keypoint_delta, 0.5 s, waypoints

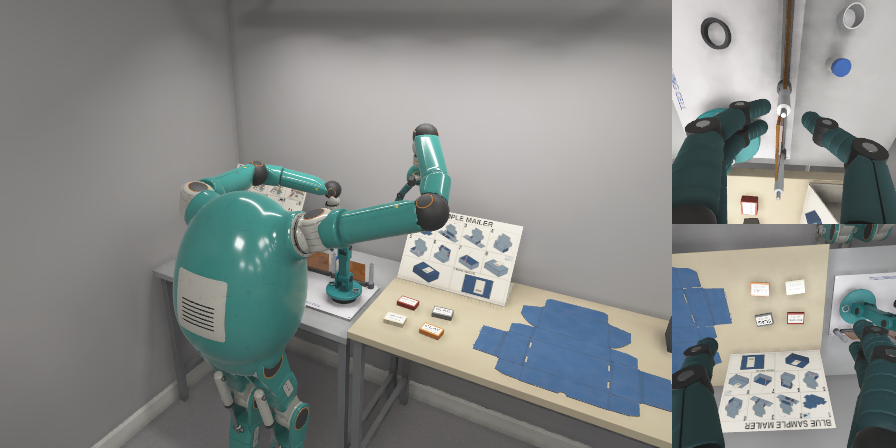R 259 538 1346, -1 100 0, -87 -1 49, 126, tips 0 -75 146, 12 74 147, -12 74 147. L -7 837 1718, 1 100 -3, 49 2 87, 31, tips 0 26 145, 12 -20 146, -12 -23 146. Base. Camera 985, 0 40 92, 100 -1 0

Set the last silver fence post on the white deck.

R500500500i500500500m500500500 L326477594506500515494501493t500505500i500491500m500493500
